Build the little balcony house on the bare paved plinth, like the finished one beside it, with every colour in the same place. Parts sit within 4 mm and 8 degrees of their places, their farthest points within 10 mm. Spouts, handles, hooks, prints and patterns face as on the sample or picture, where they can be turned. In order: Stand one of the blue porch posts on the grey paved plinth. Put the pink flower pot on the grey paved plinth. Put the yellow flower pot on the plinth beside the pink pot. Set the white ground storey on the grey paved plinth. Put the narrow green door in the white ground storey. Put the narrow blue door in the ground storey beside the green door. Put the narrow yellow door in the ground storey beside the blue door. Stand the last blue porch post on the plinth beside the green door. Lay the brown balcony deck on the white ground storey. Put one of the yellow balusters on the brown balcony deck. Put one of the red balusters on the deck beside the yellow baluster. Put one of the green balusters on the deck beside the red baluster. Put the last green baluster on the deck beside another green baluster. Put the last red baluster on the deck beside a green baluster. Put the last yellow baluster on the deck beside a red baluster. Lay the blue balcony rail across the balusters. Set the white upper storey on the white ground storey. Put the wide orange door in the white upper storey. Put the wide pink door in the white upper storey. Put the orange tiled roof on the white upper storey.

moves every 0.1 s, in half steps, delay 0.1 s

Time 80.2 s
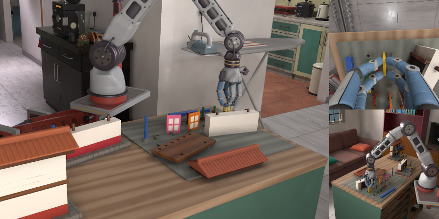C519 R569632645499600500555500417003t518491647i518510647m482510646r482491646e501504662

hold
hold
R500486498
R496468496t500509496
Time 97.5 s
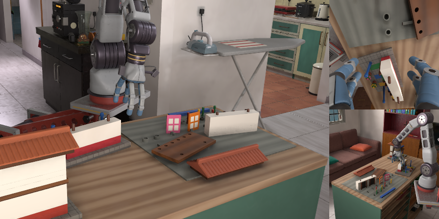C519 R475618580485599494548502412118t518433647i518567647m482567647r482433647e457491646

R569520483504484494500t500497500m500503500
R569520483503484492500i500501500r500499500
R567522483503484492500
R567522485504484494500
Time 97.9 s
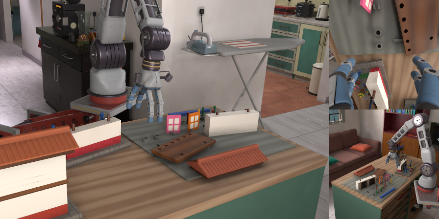C519 R490622576490599494558501418126t518428647i518571646m482572647r482428646e464494640

R567522485504484494500
R567522485504484494500
R565524483504484494500
R567526483504484494500
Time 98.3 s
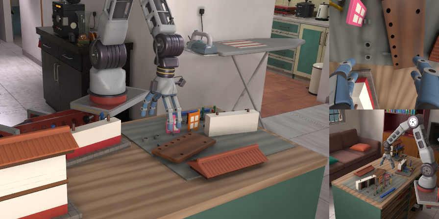C519 R504627573495600496567501426126t518428647i518571647m482572647r482428647e471499633

R565526483504484494500
R557528486504486496500
R547528489504488496500
R537526491504490496500
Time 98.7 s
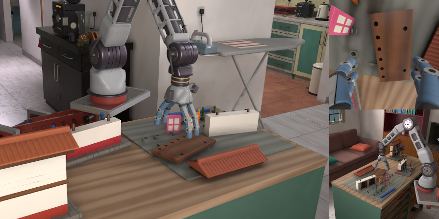C519 R517632570498600499574501433126t518428647i518571647m482572647r482428647e479505627

R529524492502492498500
R520522495
R512518497500498498500
R504512500
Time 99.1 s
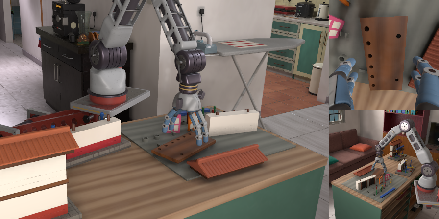C519 R522637569499600500577501437126t518428647i518571647m482572647r482428647e482508623

hold
R500500500
hold
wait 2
R500506502
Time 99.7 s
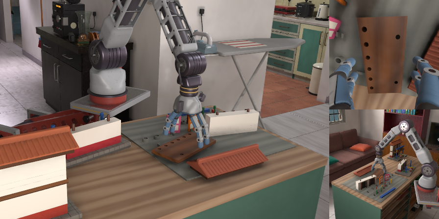C519 R523638569500600500578500437126t518428647i518571647m482572647r482428647e482508623

R500514502500498502500
R500524502
R500530500
R498532500
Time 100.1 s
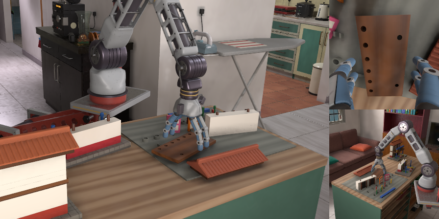C519 R523643569499600500578501438126t518428647i518571647m482572647r482428647e484510621

R498528500
R500518500
hold
hold
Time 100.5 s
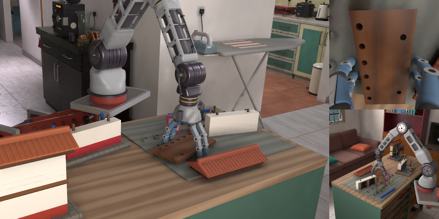C519 R523647569499600500578501438126t518428647i518571647m482572647r482428647e486512620

hold
Rt500504500i500496500m500497500r500504500
Rt500505500i500495500m500495500r500505500
Rt500505500i500495500r500505500
Rt500503500i500495500m500496500r500505500
Rt500502500i500495500m500496500r500505500
Rt500502500i500496500m500496500r500505500
Rt500503500i500496500m500496500r500504500
Rt500503500i500501500m500496500r500499500
Rt500503500i500501500m500501500r500499500
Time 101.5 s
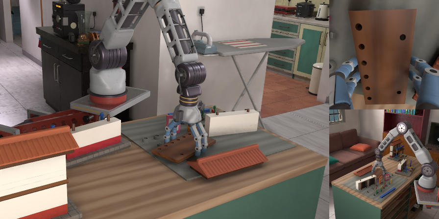C519 R523647569499600500578501438109t518437647i518563647m482562647r482437646e486512620

Ri500494501m500495501r500507501
Rt500509502i500482502m500483502r500518502
Rt500517502i500471501m500471501r500528501
Rt500519502i500470501m500470501r500530501
Rr500531501
Ri500472501m500472501
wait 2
R498486500
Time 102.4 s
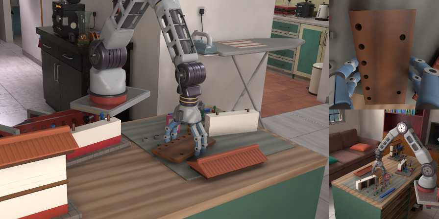C519 R523646569499600500578501438105t518439647i518560647m482560647r482439647e486512620

R496468500
R490444501
R480430499
R460416497500502500500
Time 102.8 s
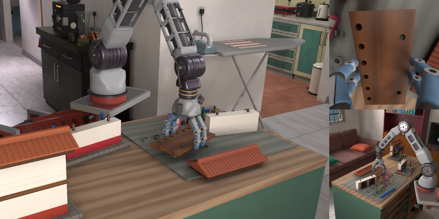C519 R521639569499600500578501438105t518439647i518560647m482560647r482439647e483509622

R442416496500504500500
R421424496500504500500
R409438494502504500500
R399452493502504500500
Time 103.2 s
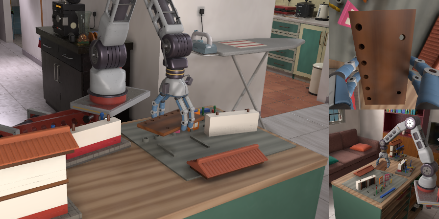C519 R505621568500600500576500436105t518439647i518560647m482560647r482439647e469499632

R393462492500504502500
R389470492500504502500
R389476494500506502500
R389480492
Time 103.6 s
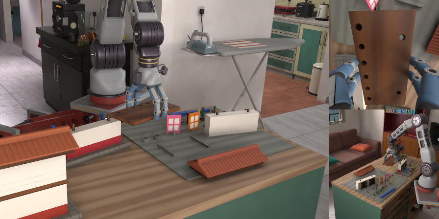C519 R483614566500600500574500433105t518439647i518560647m482560647r482439647e457494638

R389482492500504502500
R389482492500506500500
R389486494500506502500
R391494494500504502500
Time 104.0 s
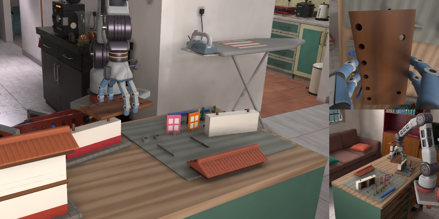C519 R460611565500600500572500430105t518439647i518560647m482560647r482439647e449492641

R397502493500504502500
R413512494
R437520494500504502500
R464526497
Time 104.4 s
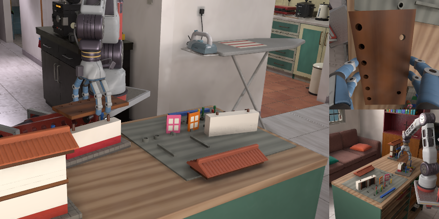C519 R441613564500600501570501429105t518439647i518560647m482560647r482439647e443492639

R482524497
R494516500
R498506500
hold
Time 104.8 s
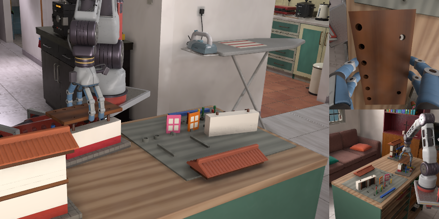C519 R439617563499600501570501428105t518439647i518560647m482560647r482439647e442493637

hold
R500504500
R500508500
R500512500
R500512500
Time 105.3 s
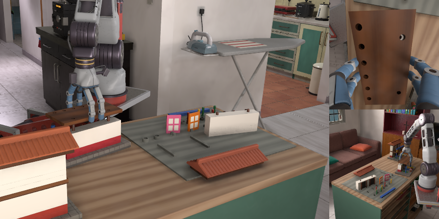C519 R439618563499600501570501428105t518439647i518560647m482560647r482439647e442494636

R500514500
R500512500
R500508500
hold
